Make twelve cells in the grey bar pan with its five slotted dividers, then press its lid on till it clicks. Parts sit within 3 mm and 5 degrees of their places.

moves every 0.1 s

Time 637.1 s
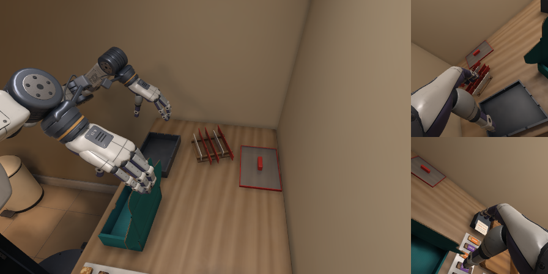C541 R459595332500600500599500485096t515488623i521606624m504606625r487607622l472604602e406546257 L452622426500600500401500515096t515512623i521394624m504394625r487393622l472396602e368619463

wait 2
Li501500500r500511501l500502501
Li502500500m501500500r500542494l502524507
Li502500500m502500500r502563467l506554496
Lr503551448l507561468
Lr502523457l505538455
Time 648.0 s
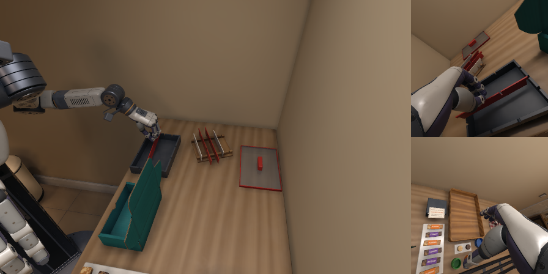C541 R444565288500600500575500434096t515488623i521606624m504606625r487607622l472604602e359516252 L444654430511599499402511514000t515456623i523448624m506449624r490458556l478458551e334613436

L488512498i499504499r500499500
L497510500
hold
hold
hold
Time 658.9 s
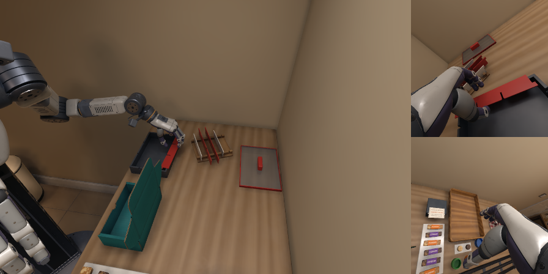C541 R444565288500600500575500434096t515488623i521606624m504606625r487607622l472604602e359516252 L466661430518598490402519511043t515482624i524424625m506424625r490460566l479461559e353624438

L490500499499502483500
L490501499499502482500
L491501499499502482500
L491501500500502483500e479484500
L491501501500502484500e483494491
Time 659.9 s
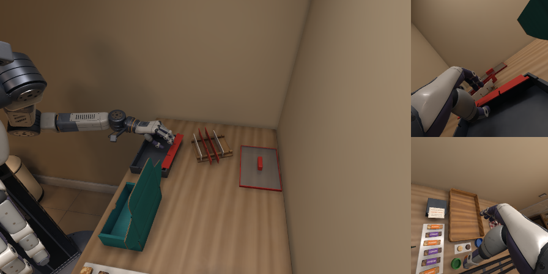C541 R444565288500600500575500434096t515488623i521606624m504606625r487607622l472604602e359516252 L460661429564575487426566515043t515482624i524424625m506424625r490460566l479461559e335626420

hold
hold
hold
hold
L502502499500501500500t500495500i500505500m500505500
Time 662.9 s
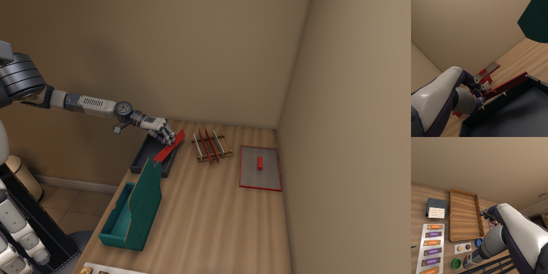C541 R444565288500600500575500434096t515488623i521606624m504606625r487607622l472604602e359516252 L463658429552584483420554525000t514460623i524448625m506446625r490459557l479460552e341611443

L494493500504502511500t502490497m499506497r500499499l500499499e510458535
L493494500504502511500e506476518
L493494500504502512500e501491506
L492495501504501512500r499499499l500499499e500499500
L491495501504500513500e499502498
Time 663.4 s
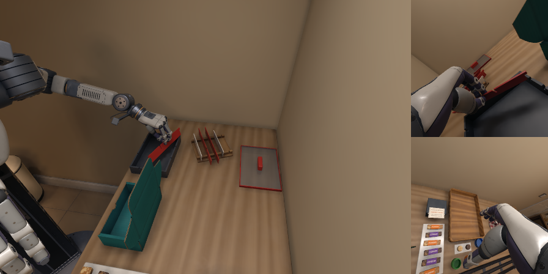C541 R444565288500600500575500434096t515488623i521606624m504606625r487607622l472604602e359516252 L459655429534594489412535531000t514460623i524448625m505446625r490458556l478458551e343599453

L488497502503499513500e496507494
L481498502503495512500e486516482
L473501501503491511500e476523469
L469502500503490510500e473522465
L470503499503490508500e477512471
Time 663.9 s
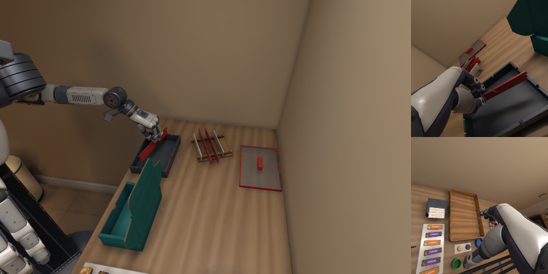C541 R444565288500600500575500434096t515488623i521606624m504606625r487607622l472604602e359516252 L446656430516599496404516522000t514460623i524448625m505446625r490457556l478458551e336607442

L478504499502493506500e483505481
L487505500501496504500e491501490
L494504500500498502500e497500496
Le499500499
hold
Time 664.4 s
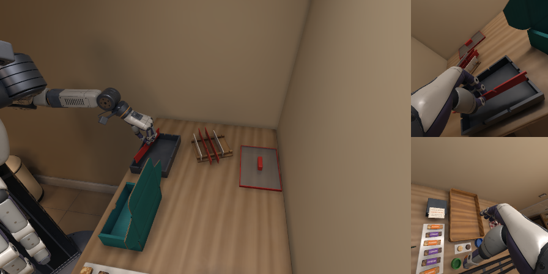C541 R444565288500600500575500434096t515488623i521606624m504606625r487607622l472604602e359516252 L441657430511599498402511516000t514460623i524448625m505446625r490457556l478458551e330608437

hold
hold
L500499500502499501500
L500498499504497502500
L501499498506495503500
L501500497507494503500
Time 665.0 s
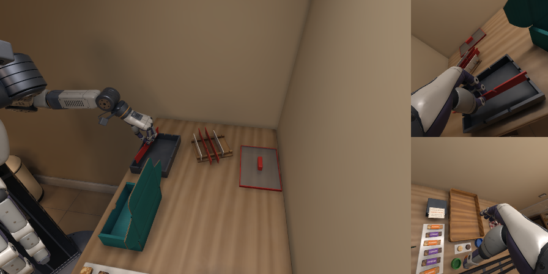C541 R444565288500600500575500434096t515488623i521606624m504606625r487607622l472604602e359516252 L441657430509600503401508513000t514460623i524448625m505446625r490457556l478458551e331611435

L501501498506495503500
L500501499505496502500
L500501500
hold
hold
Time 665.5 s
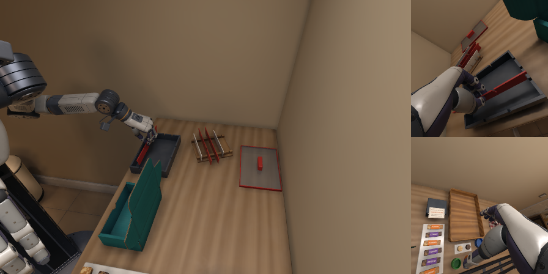C541 R444565288500600500575500434096t515488623i521606624m504606625r487607622l472604602e359516252 L441657429505599511400505508000t514460623i524448625m505446625r490457556l478458551e333615432

L500501499502499500500e501499501
L500503499504499500500e501498502
L500507499504500500500e500498501
L500510499503500500500e500499500
L500510499502500500500
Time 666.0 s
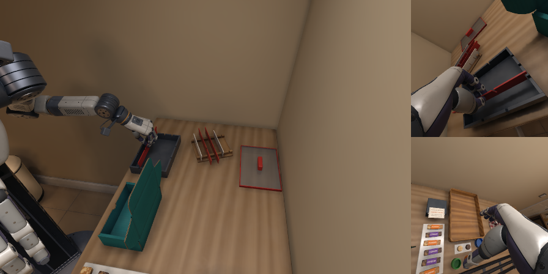C541 R444565288500600500575500434096t515488623i521606624m504606625r487607622l472604602e359516252 L441660429505599516400504507000t514460623i524448625m505446625r490457556l478458551e333615433

L500507499
L499506499
L499505499498500500500
L500506500496500500500
L501506502494500501500
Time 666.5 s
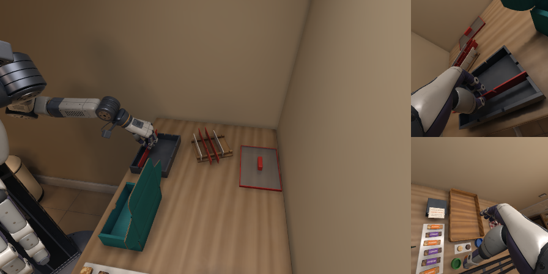C541 R444565288500600500575500434096t515488623i521606624m504606625r487607622l472604602e359516252 L441663429505599513400504507000t514460623i524448625m505446625r489457556l478458551e332615432

L500507503493500501500
L500506502494500501500t503491497i497508497
L500506501496500501500
L501506501499500500500
L500507500503500499500
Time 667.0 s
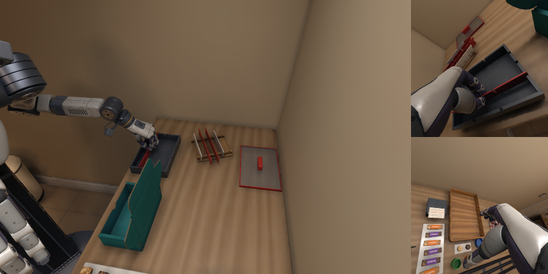C541 R444565288500600500575500434096t515488623i521606624m504606625r487607622l472604602e359516252 L441667430504600506400504507000t514460623i523448625m505446624r489457556l478458551e333613435

L500507499505500499500
L500505498504500500500
L500502499502500500500
hold
hold
Lt502493498i499506498m500505498
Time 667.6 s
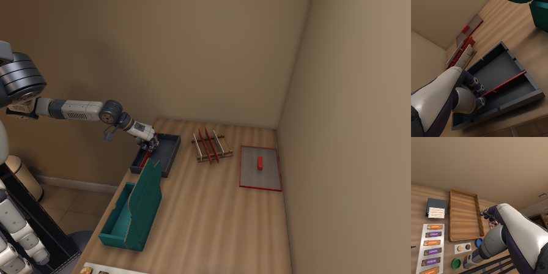C541 R444565288500600500575500434096t515488623i521606624m504606625r487607622l472604602e359516252 L441668429505599511400504507000t514460623i523448625m505446624r490457556l478458551e333616432

Lt501498499i500502499m500502499
Lt500501500i500499500m500499500
Lt500503500i500497500m500497500
L500500500t500505500i500495500m500495500
Lt501511500i500486500m500490500r500500503l501502503
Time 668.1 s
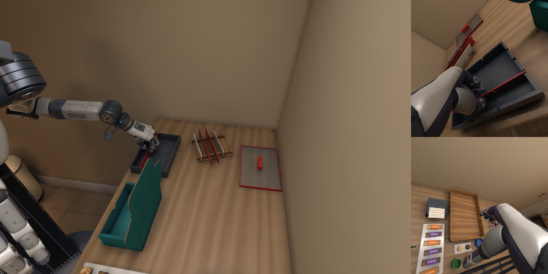C541 R444565288500600500575500434096t515488623i521606624m504606625r487607622l472604602e359516252 L441668429505599511400504507005t514464623i523445625m506443625r490457556l478458551e333616432

Lt501508501i500489500r500501503l501503505
Li500493500m501495501r500502507l501502506
Lr500501503
Lr500500502l500500504
L500498500r500500502l500500502
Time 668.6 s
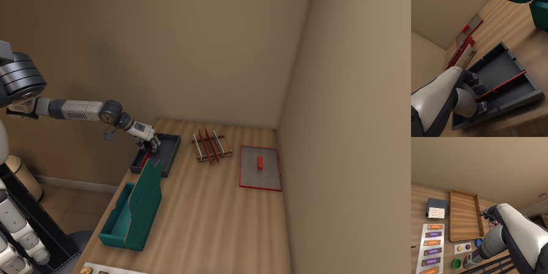C541 R444565288500600500575500434096t515488623i521606624m504606625r487607622l472604602e359516252 L441668429505599511400504507022t515472624i523434625m506435626r490459562l478461557e333616432

L500492500l500500502
L501485501r500500502l501500501
L507475502500499500500r500500502
L517471503499498500500
L537478506498495499500r500500502
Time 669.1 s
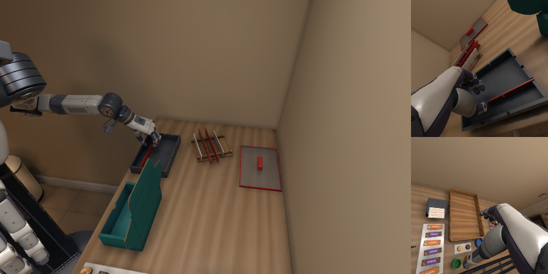C541 R444565288500600500575500434096t515488623i521606624m504606625r487607622l472604602e359516252 L444659430505599511400504506022t515472624i523434625m506435626r490459565l479461559e336614436

L555491510497492498500r500501501
L566499512497490497500
L568501512497490498500
L567501511498491498500
L567500511498491497500
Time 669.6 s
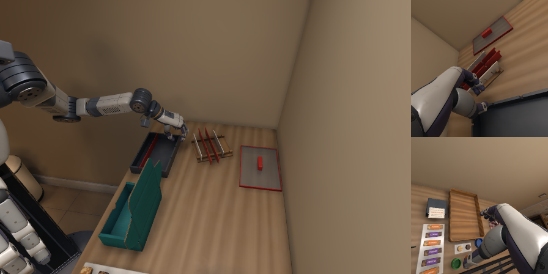C541 R444565288500600500575500434096t515488623i521606624m504606625r487607622l472604602e359516252 L475657435506600506401507490022t515472624i523434625m506435626r490460566l479461559e367627441

L566500511498490497500
L564501512498490497500
L556502510498492498500
L546504508498494498500
L529508505499496498500
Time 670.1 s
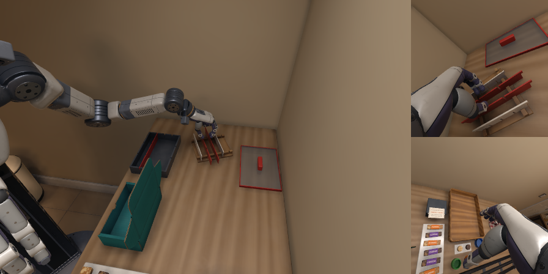C541 R444565288500600500575500434096t515488623i521606624m504606625r487607622l472604602e359516252 L505658440509600503404510475022t515472624i523434625m506435626r490460566l479461559e396629439

L513512502
L503510501
hold
hold
hold
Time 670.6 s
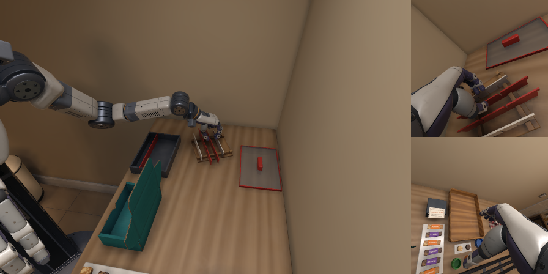C541 R444565288500600500575500434096t515488623i521606624m504606625r487607622l472604602e359516252 L509661441511599503404511474022t515472624i523434625m506435626r490460566l479461559e399630437

hold
L500504500t500495500i500505500m500506500
L500508500
L500513500t500495500i500505500m500506500
L500515499t500495500i500505500m500506500
L500513500500499500500t500495500i500505500m500506500
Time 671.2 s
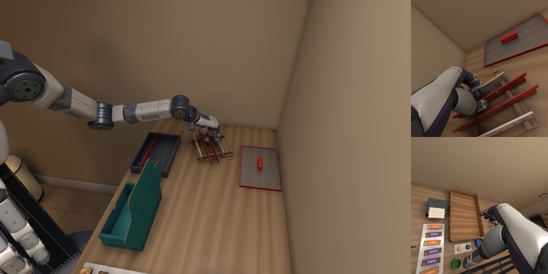C541 R444565288500600500575500434096t515488623i521606624m504606625r487607622l472604602e359516252 L509665441510599503404511474010t515466625i523440626m507442626r490460566l479461559e398631436

L500508500t500495500i500505500m500506500
L500503500t500495500i500506500m500505500
Lt500497500i500506500m500502500
L500501500t500496498i500501499m499503498
L500500500t501491497i499502498m499505497r500499498l500500498
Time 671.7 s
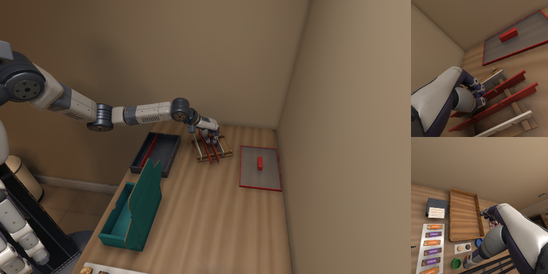C541 R444565288500600500575500434096t515488623i521606624m504606625r487607622l472604602e359516252 L509667441511599503404511473000t515462625i524447626m506447626r490460566l479461559e398632435

L500494500t502485494i499504497m499507496r500500497
L500486500i499505498m500508496r500500497l501500497
L500473500r500500497
L496466499500501500500i499506498r500500497l501499498
L479470495500505500500t500487495r500500497l500500498
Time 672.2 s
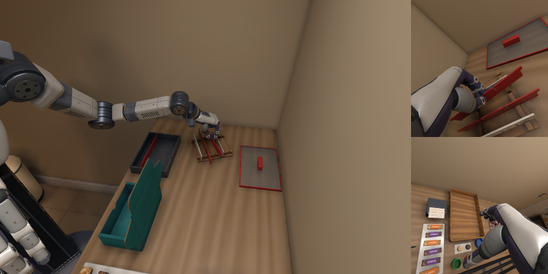C541 R444565288500600500575500434096t515488623i521606624m504606625r487607622l472604602e359516252 L508658441511599503404511473000t516460624i524446625m507448626r490460561l479460556e399630438

L459482491500509500500m498508496r500500497l500500498e462496514
L444493489500512500500
L438497487500513500500r500499497l500499498
L434500486499514501500
L435501486499514501500
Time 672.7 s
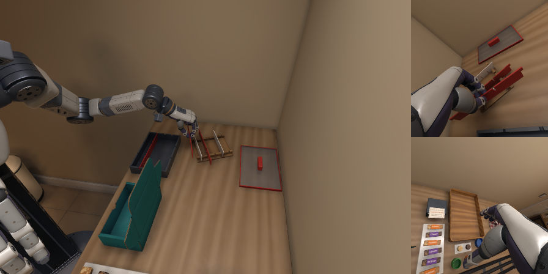C541 R444565288500600500575500434096t515488623i521606624m504606625r487607622l472604602e359516252 L482653435511599501401511493000t515461624i524447625m506448626r490459558l478460553e373627442

L436501486500514500500r500499499l500499498
L439501486500513500500
L446501489499511500500
L456503491499509501500r500499499
L474508494499506501500
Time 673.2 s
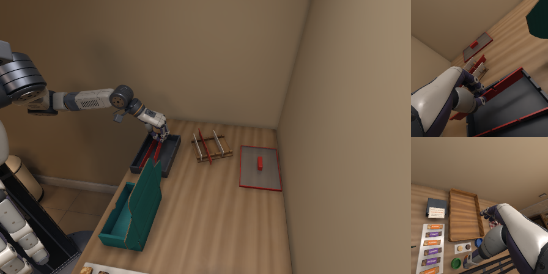C541 R444565288500600500575500434096t515488623i521606624m504606625r487607622l472604602e359516252 L453654429511599499401511513000t515461624i524447625m506448626r490458556l478459551e343617440

L487512496
L497510499500501500500
hold
hold
hold
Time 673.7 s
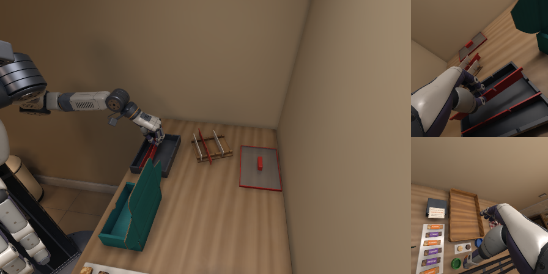C541 R444565288500600500575500434096t515488623i521606624m504606625r487607622l472604602e359516252 L450657428511599499402511516000t515461624i524447625m506448626r490458556l478459551e339616438

L500501500501502500500
L500501500502504500500
L499502500503505499500
L499502500503504499500
L499506499503503499500
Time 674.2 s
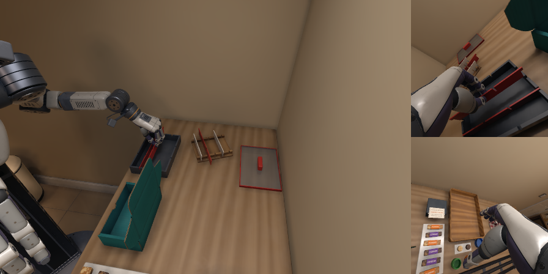C541 R444565288500600500575500434096t515488623i521606624m504606625r487607622l472604602e359516252 L450658428512599501403511522000t515461624i524447625m506448626r490458556l478459551e339614440

L500509499503501500500
L500510499502500500500
L500508499
L500506499
L500505499499500500500
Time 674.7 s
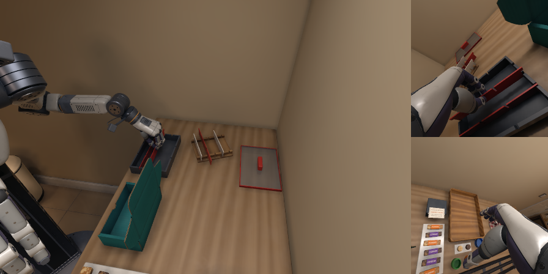C541 R444565288500600500575500434096t515488623i521606624m504606625r487607622l472604602e359516252 L450662428512599504403511523000t515461624i524447625m506448626r490458556l478459551e339616438

L500505500496500500500
L500506502494500501500
L500507502493500501500
L500507502494500501500
L500506502496500501500
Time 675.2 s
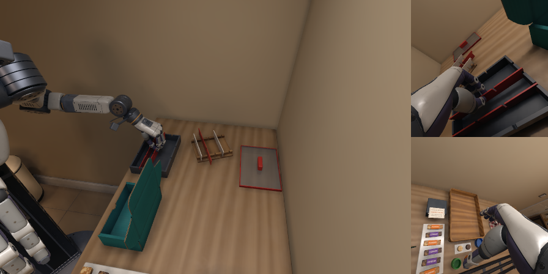C541 R444565288500600500575500434096t515488623i521606624m504606625r487607622l472604602e359516252 L450665428511599495403512522000t515461624i524447625m506448626r490458556l478459551e340614440

L500506501
L500507500503500500500
L500507498505500499500
L500504498505500499500
L500502499
